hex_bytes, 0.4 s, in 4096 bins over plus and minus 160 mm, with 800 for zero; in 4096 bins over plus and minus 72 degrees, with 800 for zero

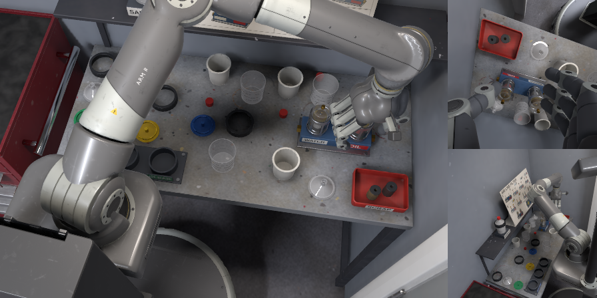R 306 964 526, 0 100 0, -99 0 -10, 71, tips 0 -48 176, 30 46 178, 0 46 178, -30 46 178. Base. Camera 1199, -1 90 45, 100 1 0

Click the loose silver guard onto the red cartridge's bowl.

done
